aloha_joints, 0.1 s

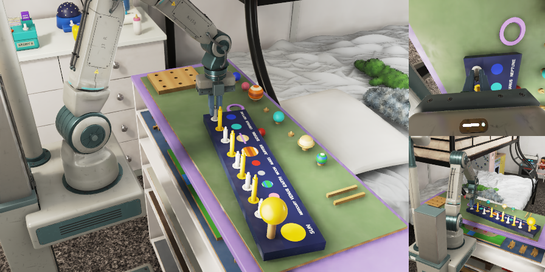R joints -12 15 -5 120 2 45 108, 464 57 64, 0 0 -100, 98 -20 0, 10. Torso joints 542. Base. Camera -49 -999 754, 34 76 -56, 91 -42 -1
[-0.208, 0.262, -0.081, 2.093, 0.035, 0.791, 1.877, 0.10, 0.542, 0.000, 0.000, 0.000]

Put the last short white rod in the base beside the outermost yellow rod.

[-0.207, 0.277, -0.081, 2.098, 0.039, 0.773, 1.874, 0.00, 0.541, 0.000, 0.000, 0.000]
